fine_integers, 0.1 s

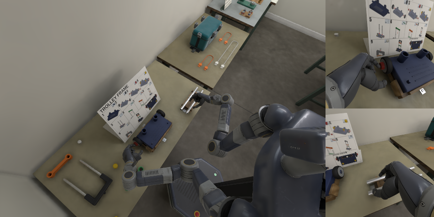R 422 -328 93, 37 52 -77, 82 -57 0, 28, tips 15 17 125, 15 76 125, 6 43 74, -10 40 66, -21 39 60. L 541 143 54, -11 -71 -69, -99 6 9, 28, tips 15 -18 124, 13 -77 124, 6 -44 74, -10 -41 66, -21 -39 59. Base. Camera 349 321 1016, 21 -46 -87, -82 -56 10
42177,-32773,9288,-23871,-12417,-8638,2784,1507,1691,12476,1478,7621,12495,628,4329,7422,-987,3993,6617,-2108,3875,5974,54106,14338,5448,16925,-17410,6275,2774,1503,-1775,12443,1338,-7727,12445,642,-4371,7417,-955,-4052,6592,-2105,-3934,5946,0,0,0

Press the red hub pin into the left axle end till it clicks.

42173,-32987,9196,-23837,-12381,-8656,2777,1507,1737,12429,1477,7628,12497,628,4334,7437,-992,3987,6601,-2077,3871,5982,53686,11566,5485,16048,-17815,6053,2600,1505,-1788,12444,1638,-7327,12545,637,-4359,7402,-958,-4053,6605,-2083,-3936,5949,3,-23,-7
